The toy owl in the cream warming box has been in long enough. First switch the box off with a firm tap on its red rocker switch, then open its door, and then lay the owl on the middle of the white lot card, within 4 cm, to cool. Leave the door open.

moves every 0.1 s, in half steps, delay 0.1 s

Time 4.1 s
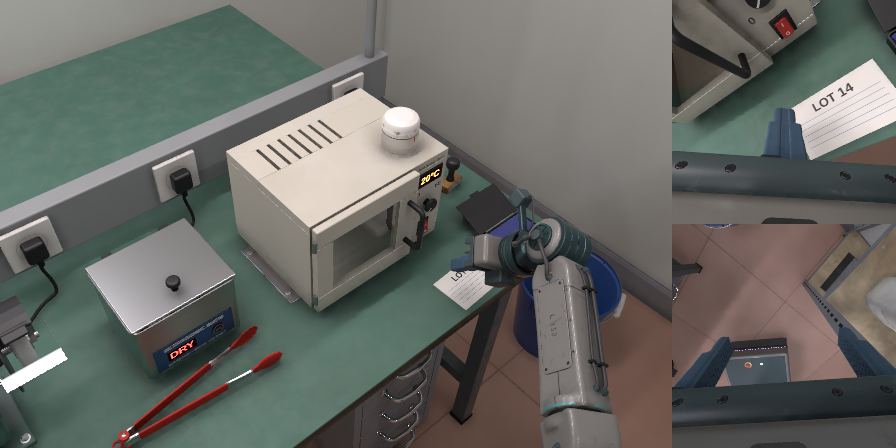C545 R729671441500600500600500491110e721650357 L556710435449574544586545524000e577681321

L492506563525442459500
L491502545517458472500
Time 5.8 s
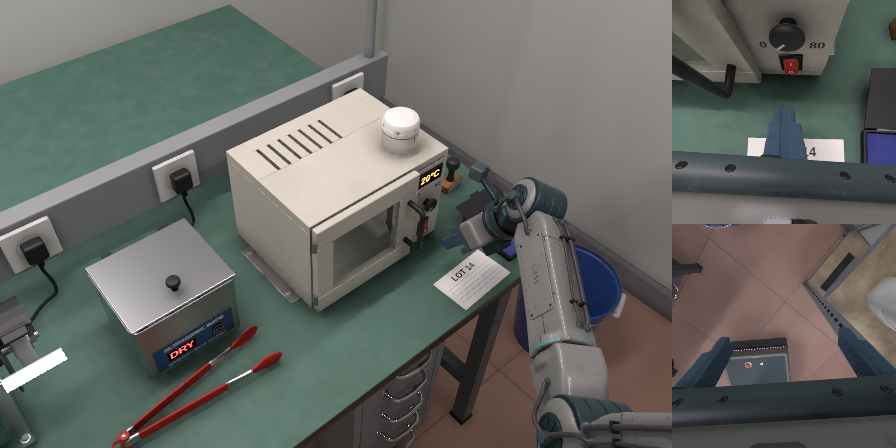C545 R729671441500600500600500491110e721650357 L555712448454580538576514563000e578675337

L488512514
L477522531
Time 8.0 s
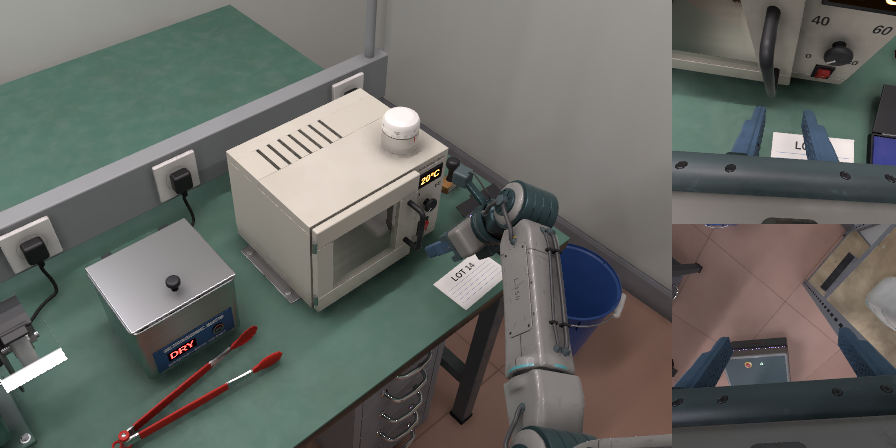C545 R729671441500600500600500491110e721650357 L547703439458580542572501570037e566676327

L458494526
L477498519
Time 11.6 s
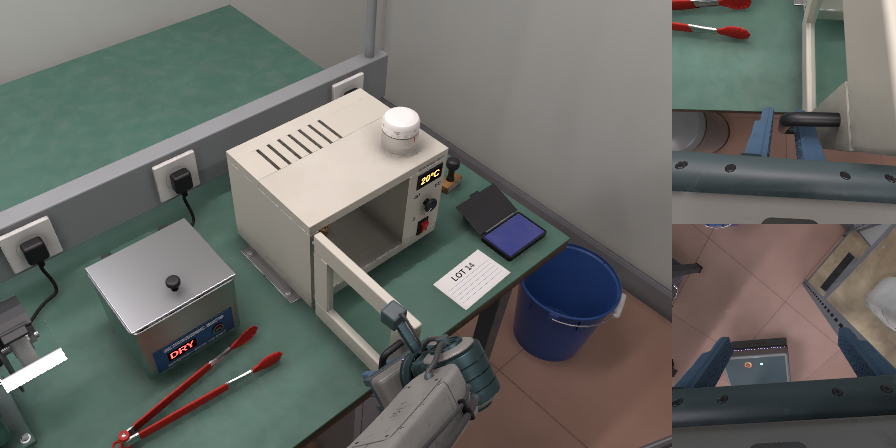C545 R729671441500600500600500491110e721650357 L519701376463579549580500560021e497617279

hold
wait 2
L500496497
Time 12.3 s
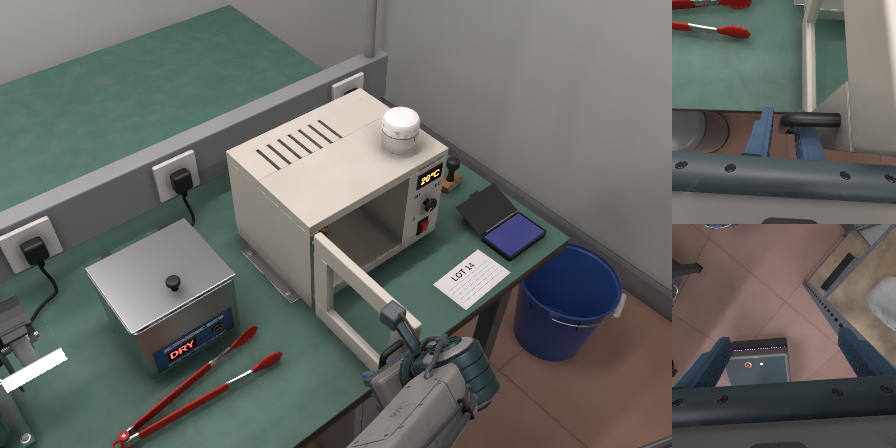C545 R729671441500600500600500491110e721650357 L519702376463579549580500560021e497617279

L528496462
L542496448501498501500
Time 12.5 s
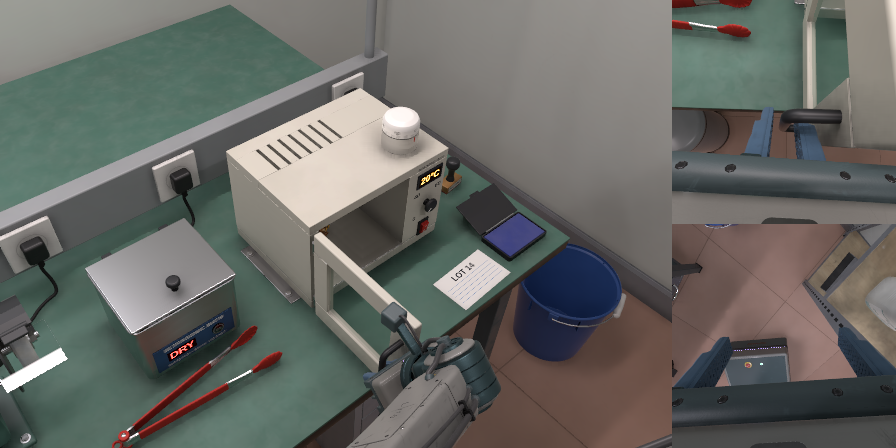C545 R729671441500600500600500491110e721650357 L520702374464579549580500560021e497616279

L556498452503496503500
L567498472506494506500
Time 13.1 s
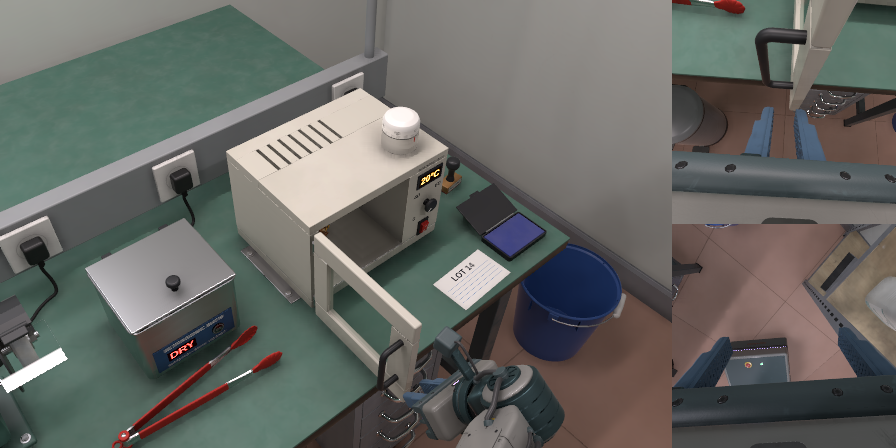C545 R729671441500600500600500491110e721650357 L535702369458576550577501564021e514644264

L549506594510490510511
L518506611510490510500
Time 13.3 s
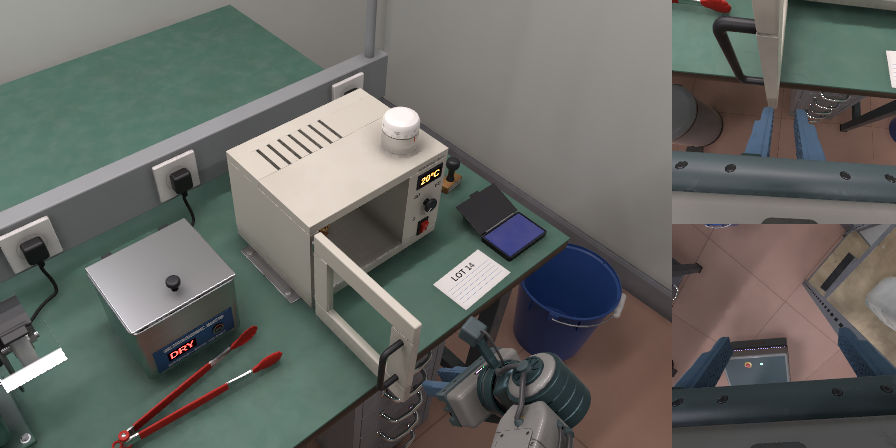C545 R729671441500600500600500491110e721650357 L541703375455574550575501566021e531662264

L491506617510492510507
L467506621510492510500
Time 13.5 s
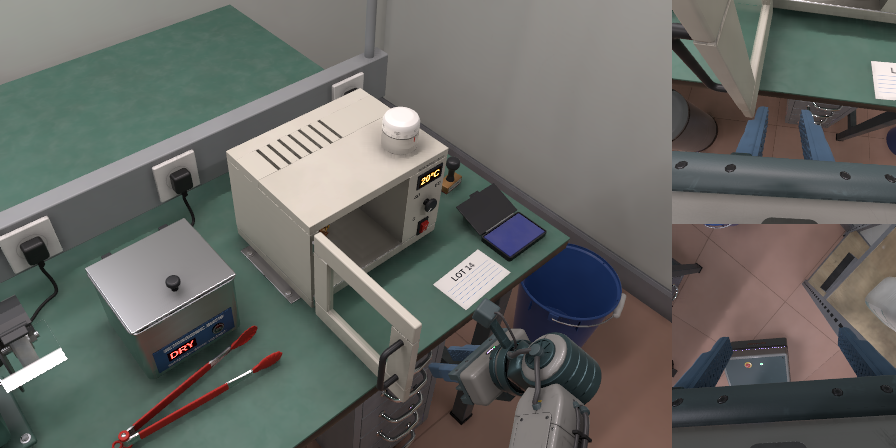C545 R729671441500600500600500491110e721650358 L544703384451571551573502568032e543672270

L453506618510492510505
L443506616510492510500
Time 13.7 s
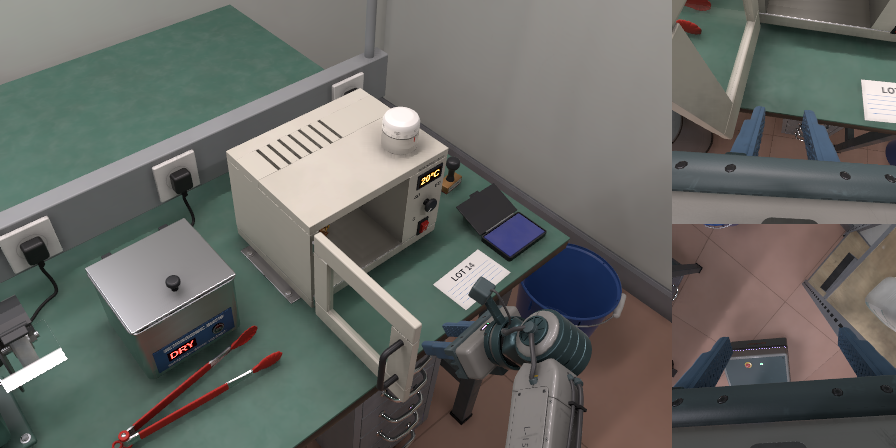C545 R729671441500600500600500491110e721650357 L542704395448569551571502570038e548676279

L440506613510492510504
L436504612511492509500
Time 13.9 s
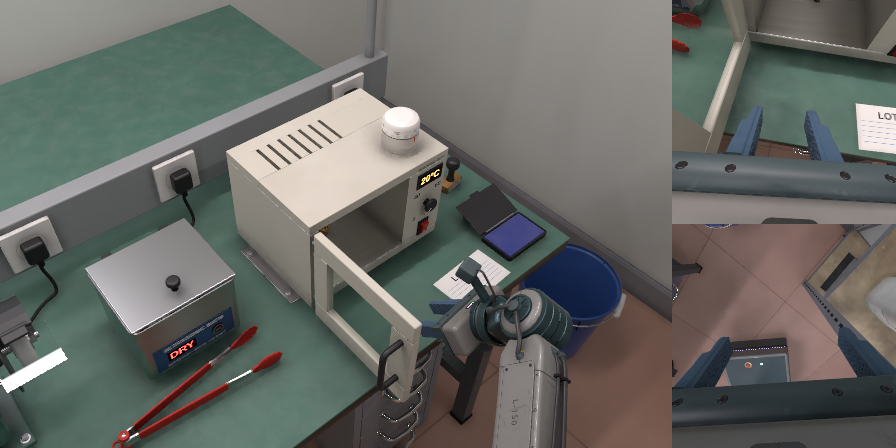C545 R729671441500600500600500491110e721650357 L537705405445566551570502572043e551678288

L431504610511492509500
L427504609511492509500
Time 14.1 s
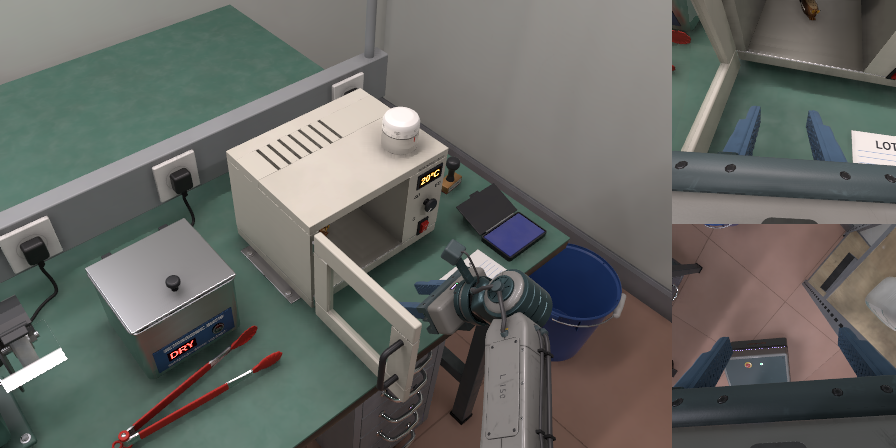C545 R729671441500600500600500491110e721650357 L532706415442563552568502574047e552678297

L426504608510492510500
L424504606511494509500
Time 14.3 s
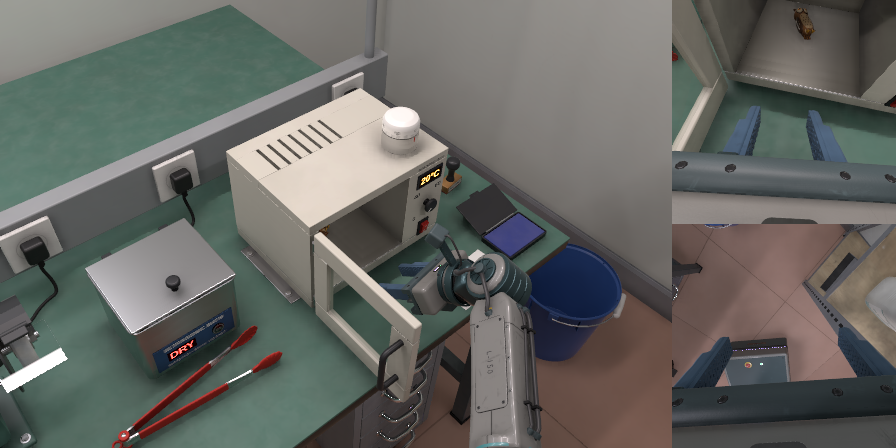C545 R729671441500600500600500491110e721650357 L526707425439560552566502575047e553678306

L423504605510494507500
L422506600510494504500
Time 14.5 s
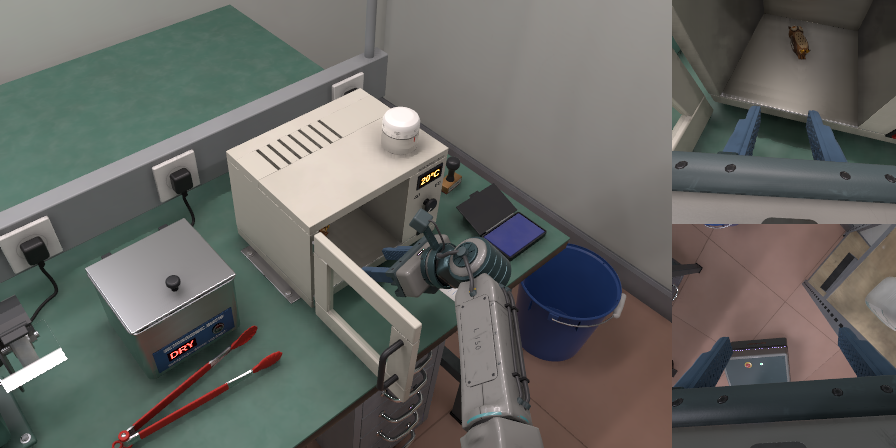C545 R729671441500600500600500491110e721650357 L520708435436556552564501577047e554676315

L423504593510496504500
L435502574
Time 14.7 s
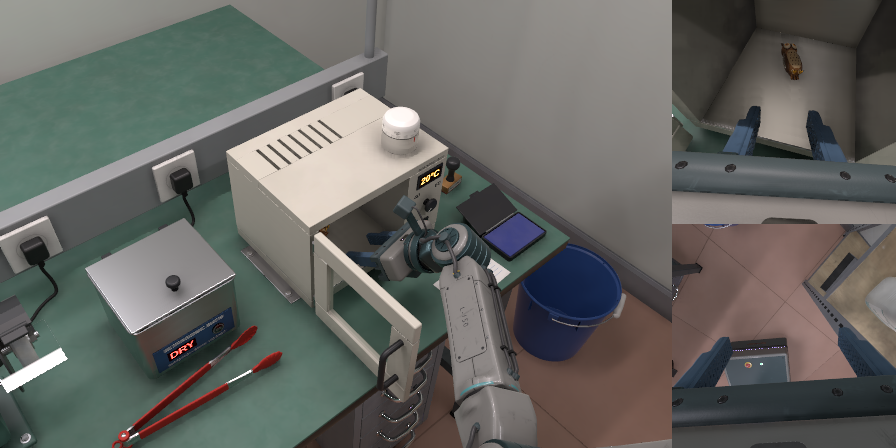C545 R729671441500600500600500491110e721650357 L514708444434554553563501578047e555673324

L451500550506498503500
L470498523
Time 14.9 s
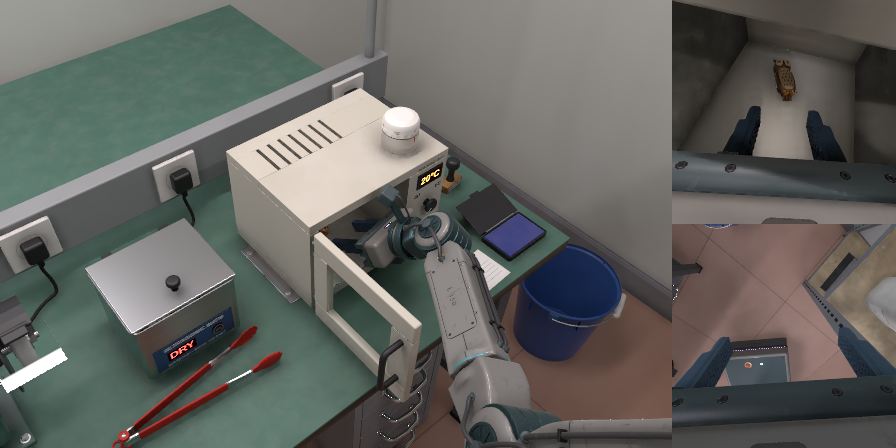C545 R729671441500600500600500491110e721650357 L508709452433552553562500578047e555670333

L484496507
hold
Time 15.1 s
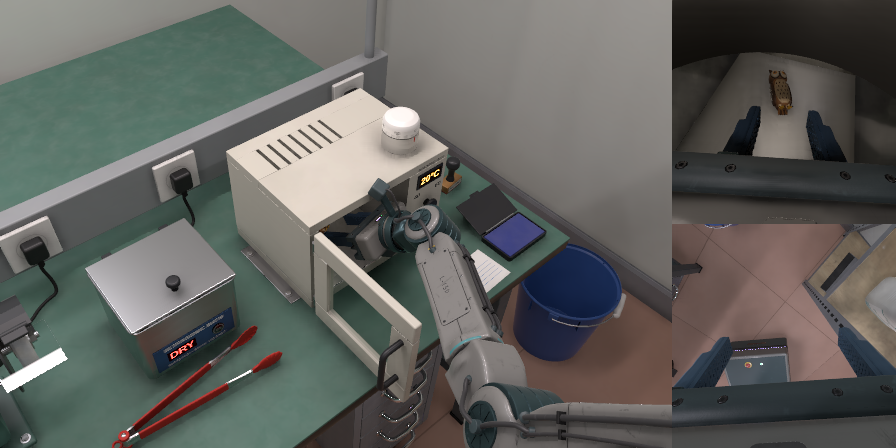C545 R729671441500600500600500491110e721650357 L505710455433551553562499579047e556668337

hold
hold
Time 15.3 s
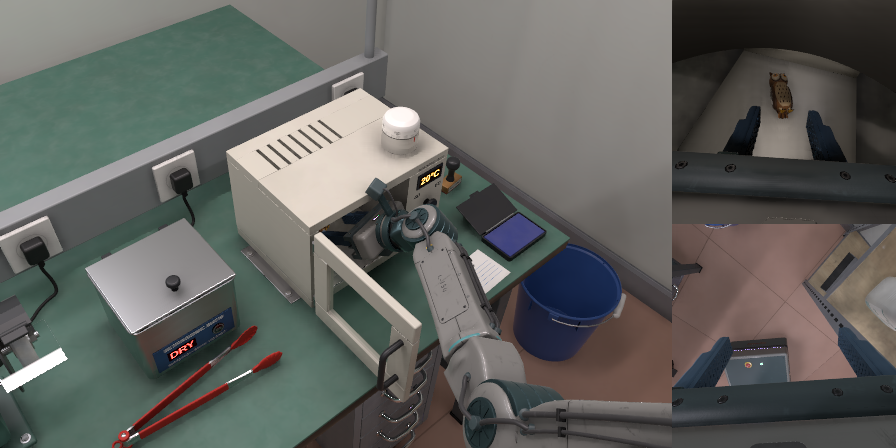C545 R729671441500600500600500491110e721650357 L504709455433551554562499579047e555667337

L489502505
L479506512500498500500
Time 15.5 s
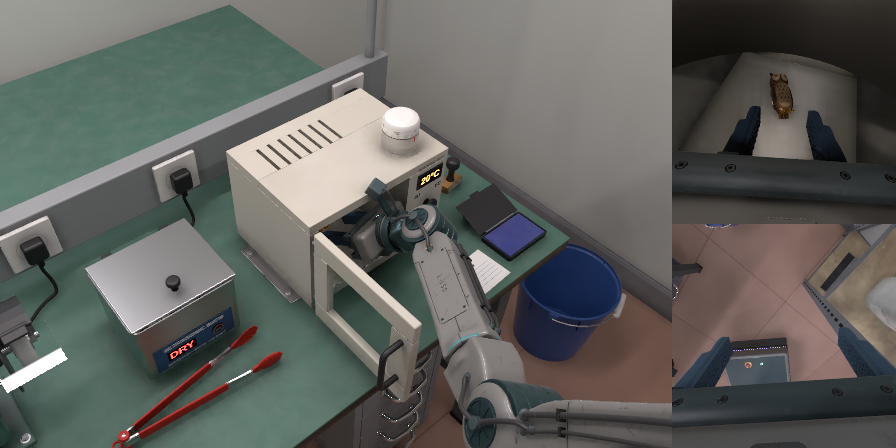C545 R729671441500600500600500491110e721650357 L504709455433551554562499579047e555667337

L466512522
L460514525
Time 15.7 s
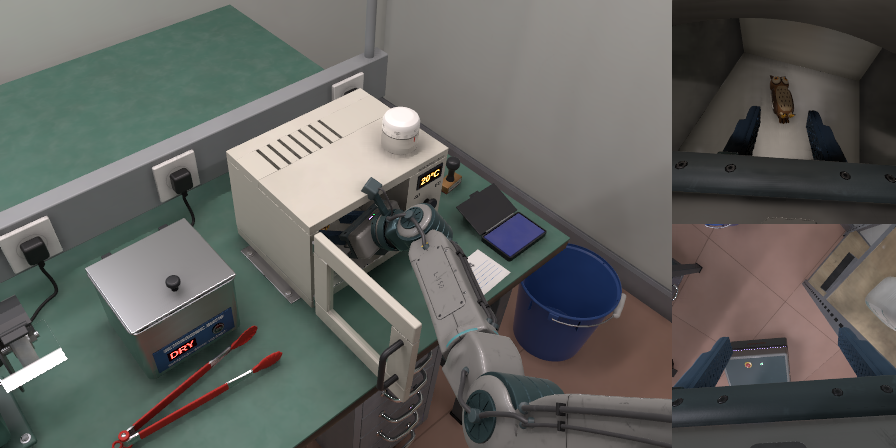C545 R729671441500600500600500491110e721650357 L502710457432551553561499579047e555666339

L460514525501498499500
L466512522
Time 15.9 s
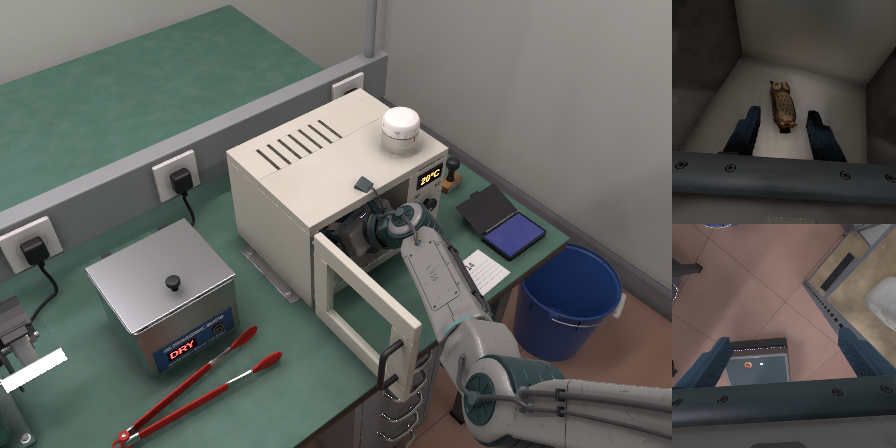C545 R729671441500600500600500491110e721650357 L498712459432551553561499579047e555664343

L470508518
L477506514500498500500
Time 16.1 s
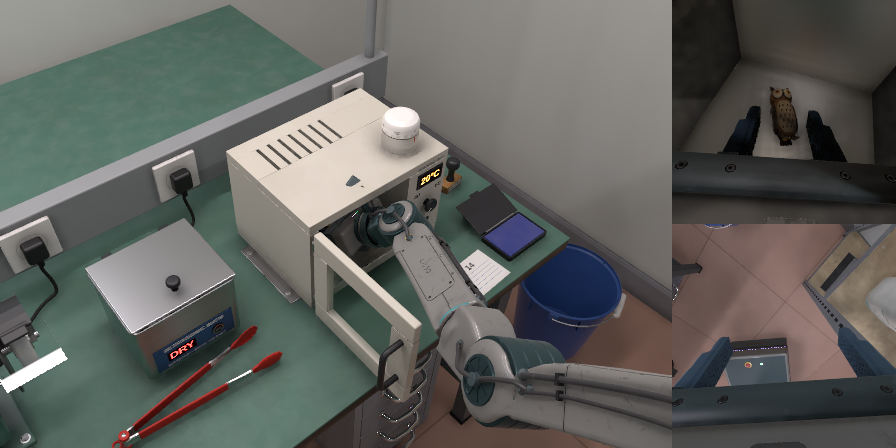C545 R729671441500600500600500491110e721650357 L495714462432551553560498580047e555661347

L486502508
hold
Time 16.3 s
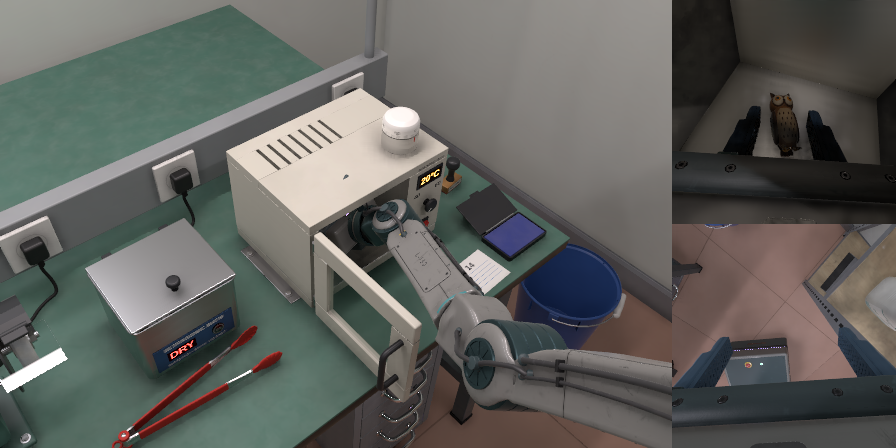C545 R729671441500600500600500491110e721650357 L492715463432551552560498580047e556658351

hold
L501494496500500500460
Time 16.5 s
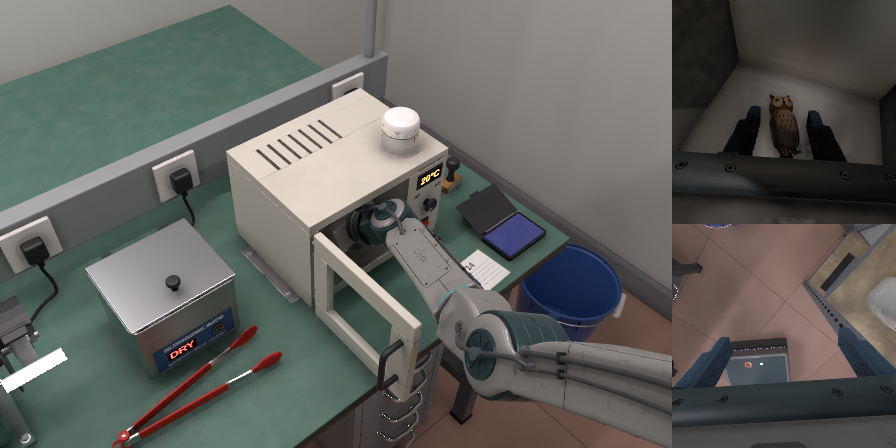C545 R729671441500600500600500491110e721650357 L492715463432551552560498580047e556656353

L501494496500500500460
L501494496500500500460
hold
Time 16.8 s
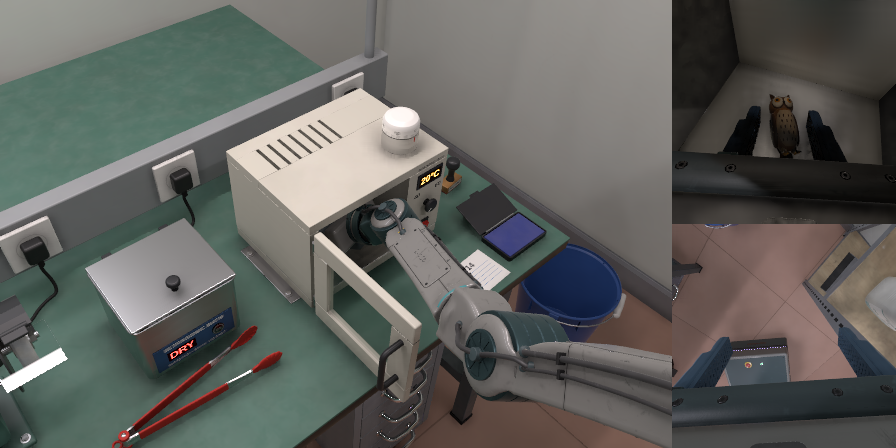C545 R729671441500600500600500491110e721650357 L492715463432551552560498580047e556656353

L503494497500500500460
hold
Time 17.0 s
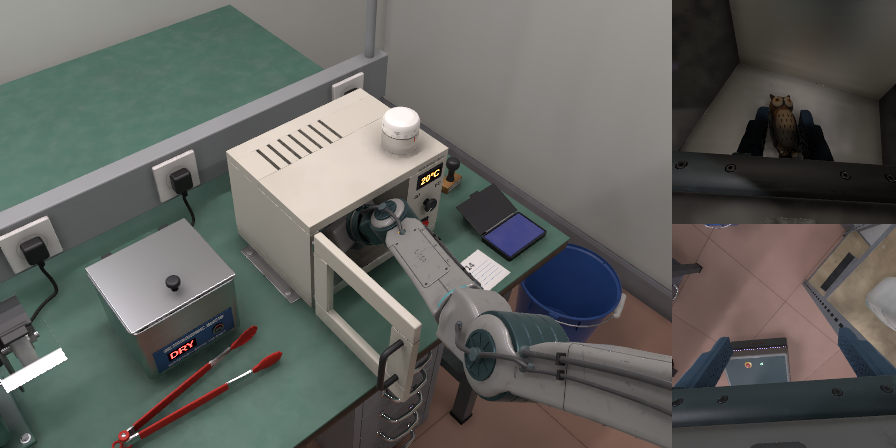C545 R729671441500600500600500491110e721650357 L492715463432551552560498580027e556656353

hold
hold
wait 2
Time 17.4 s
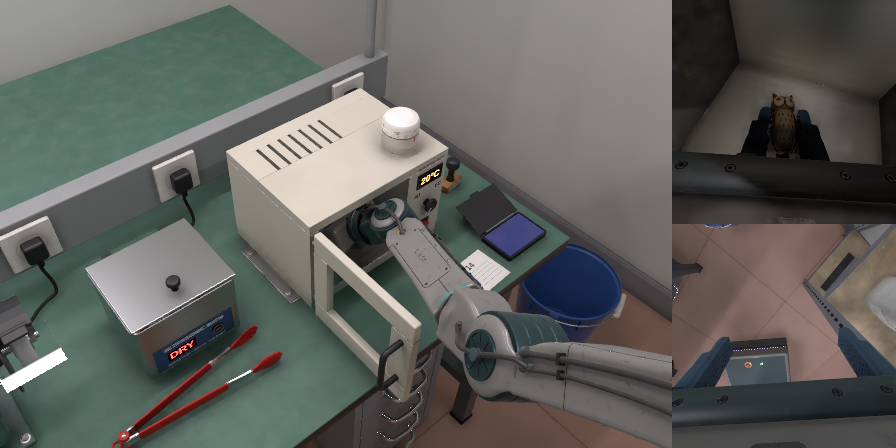C545 R729671441500600500600500491110e721650357 L492715463432551552560498580026e556656353

hold
hold
L504492496
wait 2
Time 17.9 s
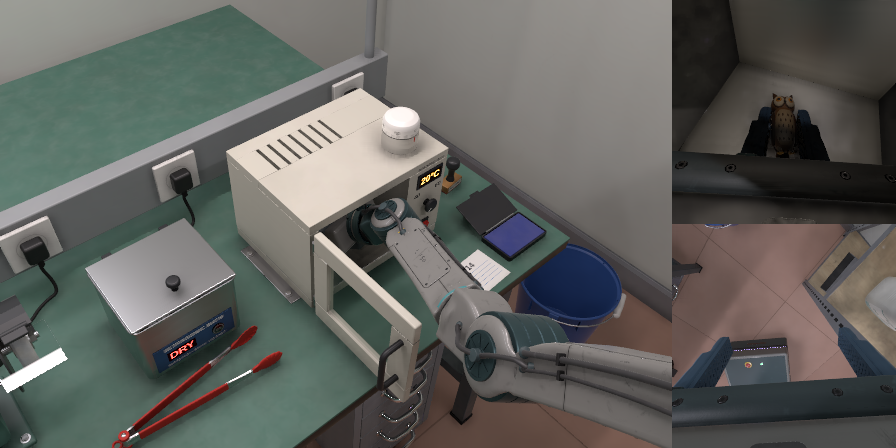C545 R729671441500600500600500491110e721650357 L492715463432551552560498580026e556656353

hold
hold
L512494489500500503500
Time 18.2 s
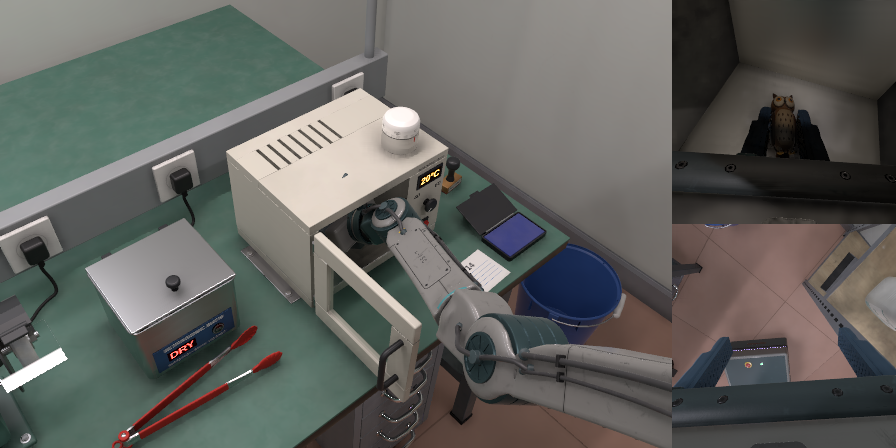C545 R729671441500600500600500491110e721650357 L492714463432551552560498580026e556657352

L522490479500498508500
L539486465500500511500
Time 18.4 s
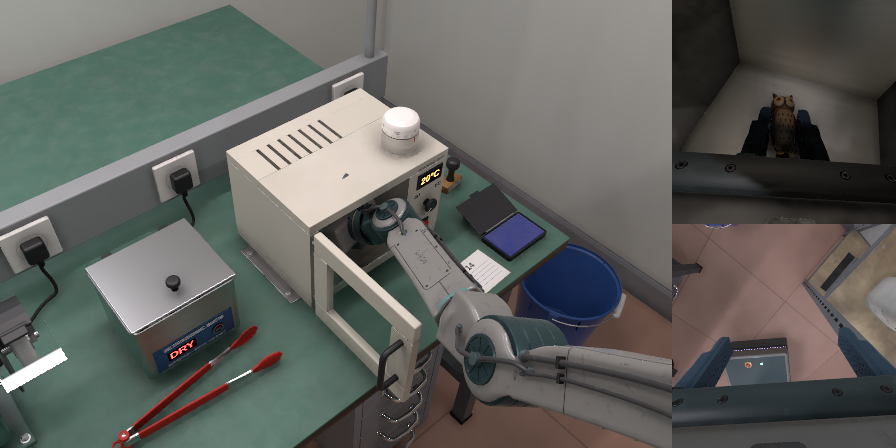C545 R729671441500600500600500491110e721650357 L493714463431551552560499580026e556657352

L552476456501502513500
L569470442501508510500
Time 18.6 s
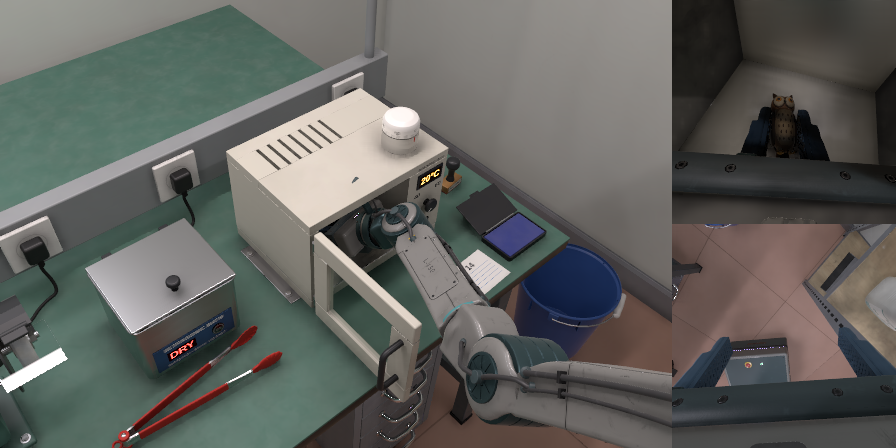C545 R729671441500600500600500491110e721650357 L496714460430549552560501580025e557661348

L583466434501512507500
L600470434503518503500
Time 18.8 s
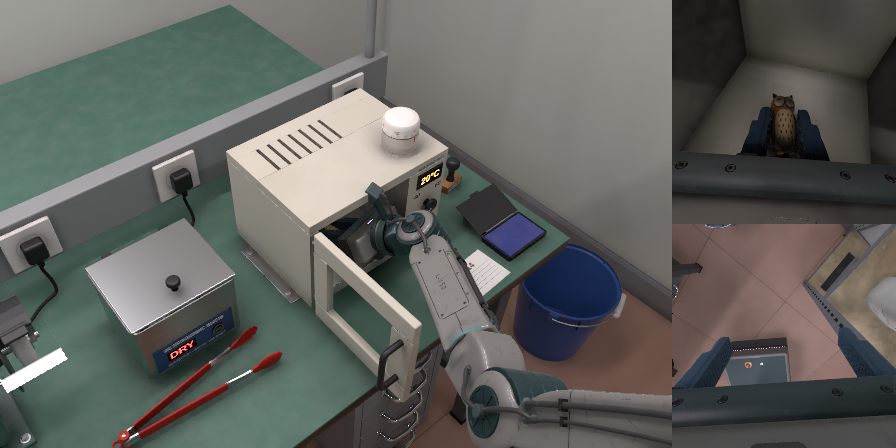C545 R729671441500600500600500491110e721650357 L502711455429547553561503579025e557666340

L611480443500520500500
L620494454500520497500
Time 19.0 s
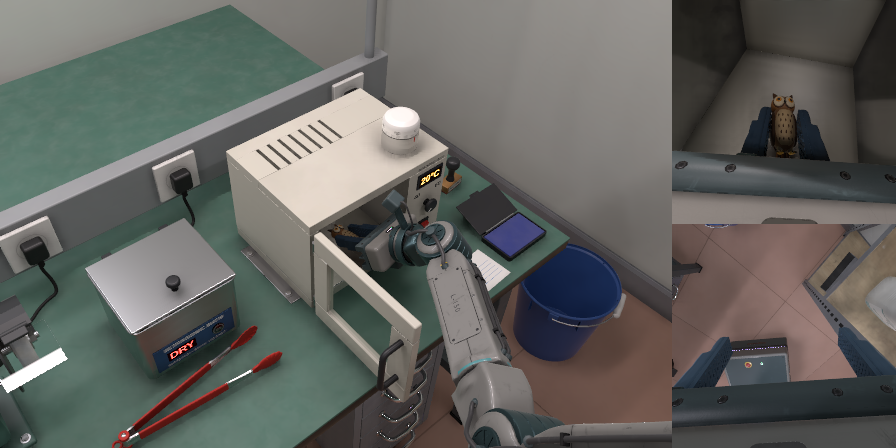C545 R729671441500600500600500491110e721650357 L511709449432546557566503575026e556672330

L625506466499520496500
L628516474499518496500
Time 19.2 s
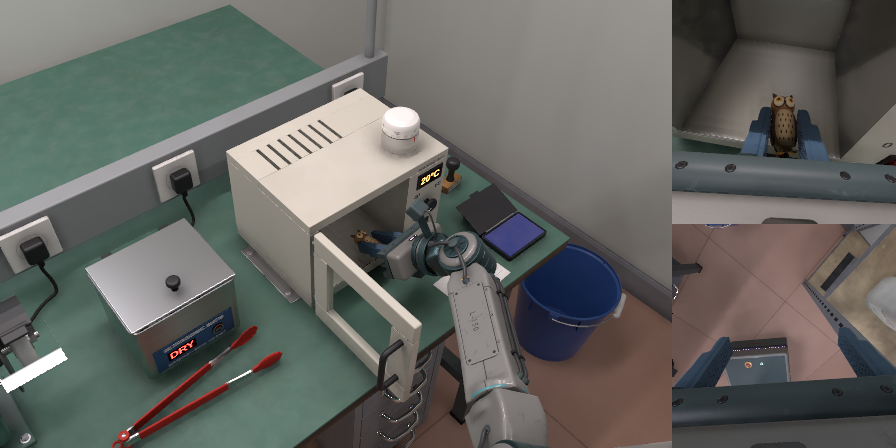C545 R729671441500600500600500491110e721650357 L521709445436547561570502572026e558675323

L629522481497518497500
L629526484497518497500
